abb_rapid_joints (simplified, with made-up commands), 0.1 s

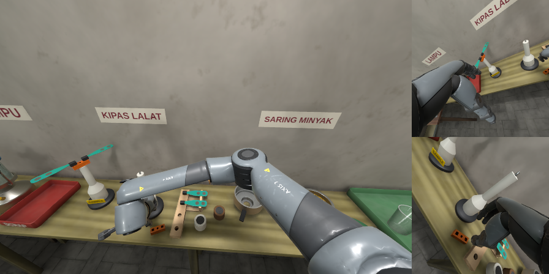R joints 81 19 -83 88 -138 82 -95, 506 114 136, 6 -12 -99, 100 7 5, 41, tips 16 18 124, 26 76 125, 6 75 125, -13 41 67. L joints -13 74 53 130 87 -98 25, 406 430 454, 0 0 -100, -100 0 0, 96, tips 17 13 122, 29 -106 123, 6 -107 125, -18 -107 121. Torso joints 771. Base. Camera 137 -24 696, 83 -23 -51, -26 -96 0
T_ROB_R: MoveAbsJ [81.2,19.5,-82.9,88.0,-138.4,81.6,-94.6], v10, fine, tool0;
T_ROB_R: g_MoveTo 40.8;
T_ROB_R: Set_thumb [16.3,18.0,123.5];
T_ROB_R: Set_index [26.1,75.6,124.9];
T_ROB_R: Set_middle [5.6,75.1,124.8];
T_ROB_R: Set_ring [-13.1,40.5,66.5];
T_ROB_L: MoveAbsJ [-12.7,74.4,53.3,130.2,86.5,-97.7,25.2], v10, fine, tool0;
T_ROB_L: g_MoveTo 96.0;
T_ROB_L: Set_thumb [16.8,12.6,122.0];
T_ROB_L: Set_index [29.1,-106.0,123.5];
T_ROB_L: Set_middle [5.6,-106.9,124.6];
T_ROB_L: Set_ring [-18.0,-107.0,121.0];
Set_torso [771.1];
Set_base [0.0,0.0,0.0];

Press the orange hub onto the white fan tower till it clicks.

T_ROB_R: MoveAbsJ [78.1,17.5,-86.7,84.6,-142.2,77.9,-93.3], v300, fine, tool0;
T_ROB_R: g_MoveTo 41.3;
T_ROB_R: Set_thumb [16.3,18.1,123.5];
T_ROB_R: Set_index [26.4,75.6,124.9];
T_ROB_R: Set_ring [-13.3,40.5,66.6];
T_ROB_L: MoveAbsJ [-12.7,74.3,53.3,130.2,86.5,-97.7,25.1], v10, fine, tool0;
